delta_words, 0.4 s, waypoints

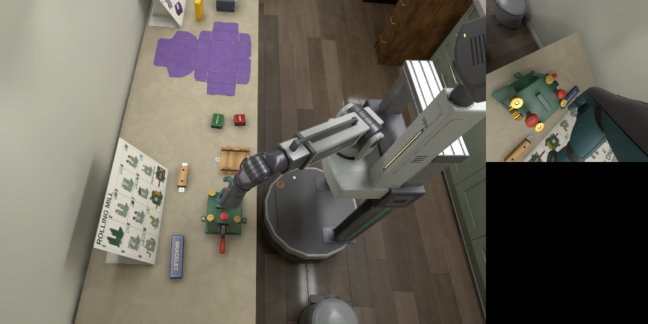R 2 1086 447, -48 73 50, -11 51 -85, 50, tips 15 0 122, 15 94 121, 6 37 87, -8 31 78, -18 32 70. Base. Camera 1370, 6 88 47, 100 -6 0

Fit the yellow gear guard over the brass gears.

R left 5 up 16 away 55 tipnear 1 cw 17 tipright 4 open 1t500500500i500500501m500500500r500500499l500500501 B500500500
